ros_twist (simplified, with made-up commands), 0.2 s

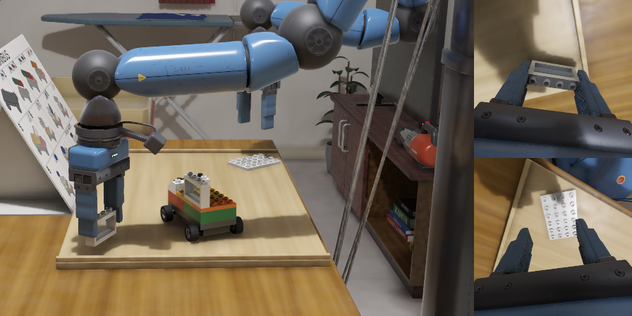R 274 -219 104, -1 0 -100, -60 80 0, 62. L 559 264 57, 1 0 -100, 45 89 0, 62. Base. Camera 450 1410 482, -8 -96 -27, -100 8 2

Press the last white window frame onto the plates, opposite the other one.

right_twist: {linear: {x: 0.000, y: 0.000, z: 0.000}, angular: {x: 0.00, y: 0.00, z: 0.00}}
right_gripper: {position: 0.062}
left_twist: {linear: {x: -0.133, y: -0.047, z: 0.189}, angular: {x: -0.01, y: 0.02, z: 0.60}}
left_gripper: {position: 0.051}
cmd_vel: {linear: {x: 0.000, y: 0.000}, angular: {z: 0.00}}
